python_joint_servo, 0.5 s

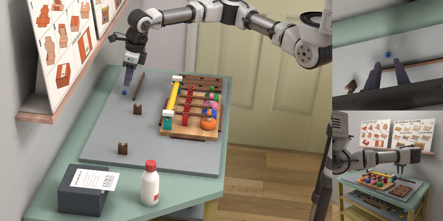R joints 34 94 -89 86 -92 84 -138, 842 97 74, 16 4 -99, 18 -98 -1, 29. Torso joints 614. Base. Camera 226 1707 953, 24 -83 -50, -95 -31 4
arm.servo_j([0.600, 1.643, -1.546, 1.506, -1.607, 1.470, -2.409])
arm.gripper.move(0.029)
torso.move(0.614)
base.move(0.000, 0.000, 0.000)

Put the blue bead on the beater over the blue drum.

arm.servo_j([0.574, 1.584, -1.555, 1.452, -1.664, 1.454, -2.438])
torso.move(0.620)
